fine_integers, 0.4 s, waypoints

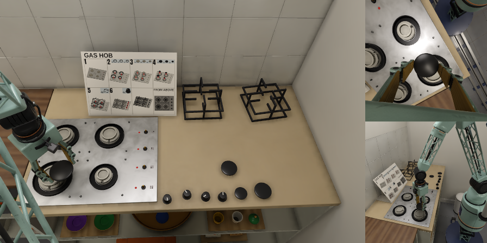R 525 222 84, 1 -3 -100, -77 64 -2, 86. Camera 30 -202 1005, 61 -4 -79, -3 -100 3
52540,22194,8411,13262,-28409,439,8643

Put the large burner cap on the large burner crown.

52269,27146,6800,13312,-28486,-14,8219
